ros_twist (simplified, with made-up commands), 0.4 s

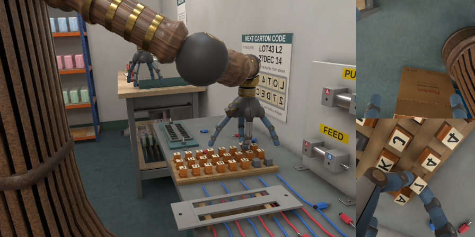R 644 60 878, -4 -1 -100, 1 100 -1, 16, tips 0 -17 179, 121 0 175, 0 18 179, -121 0 175. L 211 743 1023, 0 0 -100, 93 -38 0, 195, tips 0 110 179, 110 0 179, 0 -110 179, -110 0 179. Base. Camera 413 -862 1271, -1 96 -30, 100 -1 -5

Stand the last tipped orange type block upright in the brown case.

right_twist: {linear: {x: -0.008, y: -0.003, z: -0.003}, angular: {x: 0.00, y: 0.24, z: 0.30}}
right_gripper: {position: 0.001}
right_thumb: {thumb_x: 0.000, thumb_y: 0.000, thumb_z: 0.000}
right_index: {index_x: 0.000, index_y: 0.000, index_z: 0.000}
right_middle: {middle_x: 0.000, middle_y: 0.000, middle_z: 0.000}
right_ring: {ring_x: 0.000, ring_y: 0.000, ring_z: 0.000}
left_twist: {linear: {x: 0.000, y: 0.000, z: 0.000}, angular: {x: 0.00, y: 0.00, z: 0.00}}
left_gripper: {position: 0.195}
left_thumb: {thumb_x: 0.000, thumb_y: 0.000, thumb_z: 0.000}
left_index: {index_x: 0.000, index_y: 0.000, index_z: 0.000}
left_middle: {middle_x: 0.000, middle_y: 0.000, middle_z: 0.000}
left_ring: {ring_x: 0.000, ring_y: 0.000, ring_z: 0.000}
cmd_vel: {linear: {x: 0.000, y: 0.000}, angular: {z: 0.000}}
